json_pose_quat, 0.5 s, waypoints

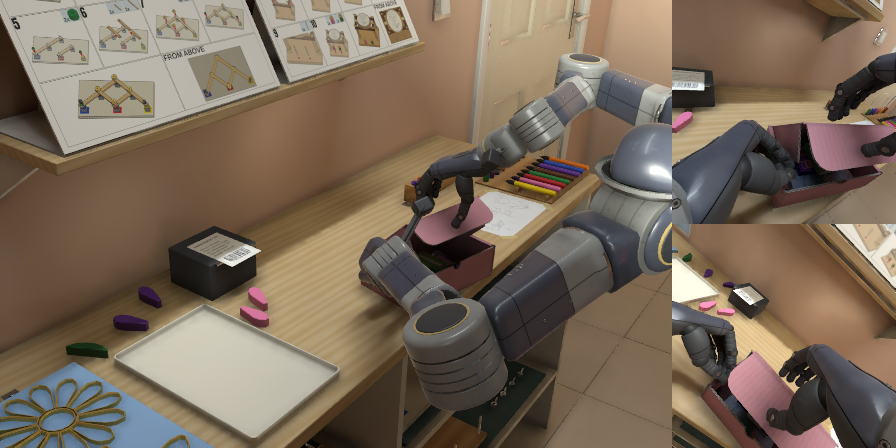R 459 9 158, 15 2 -99, 98 10 15, 46, tips 15 15 125, 21 76 125, 4 76 125, -13 77 122, -27 79 110. L 470 91 83, -12 -78 -62, -99 16 -1, 0, tips 15 -39 124, 21 -48 124, 5 -46 122, -12 -50 121, -28 -53 110. Base. Camera -114 1087 727, 54 -72 -44, -80 -60 2
{"right": {"position": [0.459, 0.009, 0.158], "rotation": [0.049, 0.670, 0.739, 0.058], "gripper": 0.046, "thumb": [0.015, 0.015, 0.125], "index": [0.021, 0.076, 0.125], "middle": [0.004, 0.076, 0.125], "ring": [-0.013, 0.077, 0.122], "little": [-0.027, 0.079, 0.110]}, "left": {"position": [0.470, 0.091, 0.083], "rotation": [0.330, 0.582, -0.685, 0.289], "gripper": 0.000, "thumb": [0.015, -0.039, 0.124], "index": [0.021, -0.048, 0.124], "middle": [0.005, -0.046, 0.122], "ring": [-0.012, -0.050, 0.121], "little": [-0.028, -0.053, 0.110]}, "base": [0.000, 0.000, 0.000]}

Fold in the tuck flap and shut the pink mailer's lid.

{"right": {"position": [0.482, 0.005, 0.130], "rotation": [0.073, 0.668, 0.736, 0.084], "gripper": 0.042, "thumb": [0.015, 0.021, 0.124], "index": [0.021, 0.072, 0.125], "middle": [0.004, 0.074, 0.125], "ring": [-0.013, 0.071, 0.122], "little": [-0.028, 0.074, 0.110]}, "left": {"position": [0.467, 0.091, 0.073], "rotation": [0.333, 0.586, -0.680, 0.287], "thumb": [0.015, -0.044, 0.123], "index": [0.021, -0.049, 0.124], "middle": [0.004, -0.049, 0.125], "ring": [-0.013, -0.051, 0.122]}}
